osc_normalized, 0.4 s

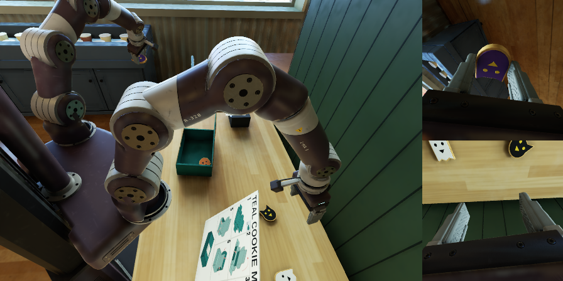R 363 -512 1009, 16 -13 -98, 61 79 -1, 81. L 540 473 1124, 28 49 -83, -90 -18 -40, 52. Base. Camera -47 -473 1545, 57 44 -69, 64 -77 3

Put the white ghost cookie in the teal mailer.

[-0.457, -0.200, -0.418, 0.134, 0.157, 0.079, -0.72, 0.000, 0.000, 0.000, 0.000, 0.000, 0.000, -0.07, 0.000, 0.000, 0.000]
